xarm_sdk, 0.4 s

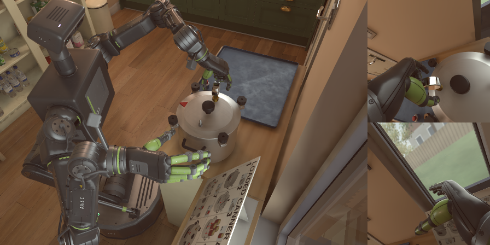R 476 -342 412, 69 68 -25, 72 -66 20, 96, tips 15 -12 123, 21 106 124, 4 106 125, -13 107 122, -28 104 102. L 543 37 239, 0 0 -100, -100 -6 0, 45, tips 15 -6 124, 15 -88 125, 7 -43 74, -10 -40 66, -21 -40 59. Base. Camera 525 -684 898, -10 64 -77, 99 10 -4
right.set_servo_cartesian([476.5, -341.7, 411.6, 140.8, -71.5, 85.2])
right.set_gripper_position(850)
right.move_thumb(15.0, -12.0, 123.1)
right.move_index(21.1, 105.7, 124.2)
right.move_middle(4.0, 106.4, 125.3)
right.move_ring(-12.5, 106.7, 121.6)
right.move_little(-28.2, 104.4, 102.2)
left.set_servo_cartesian([543.1, 37.3, 239.4, -179.8, -0.3, -86.5])
left.set_gripper_position(395)
left.move_thumb(15.0, -5.8, 124.1)
left.move_index(14.7, -87.8, 125.3)
left.move_middle(6.5, -43.1, 73.9)
left.move_ring(-10.0, -39.9, 65.6)
left.move_little(-21.2, -39.8, 59.1)
base.move(0.0, 0.0, 0.0)

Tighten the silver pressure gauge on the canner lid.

right.set_servo_cartesian([476.8, -341.8, 411.4, 140.8, -71.5, 85.2])
right.move_index(21.1, 105.6, 124.3)
right.move_middle(3.9, 106.3, 125.3)
right.move_ring(-12.6, 106.7, 121.6)
left.set_servo_cartesian([542.2, 37.5, 238.8, -180.0, 0.5, -35.6])
left.set_gripper_position(394)
left.move_thumb(15.0, -5.7, 124.2)
left.move_index(14.8, -88.3, 125.3)
left.move_middle(6.5, -43.5, 73.2)
left.move_ring(-10.0, -40.0, 65.8)
left.move_little(-20.7, -38.8, 59.6)
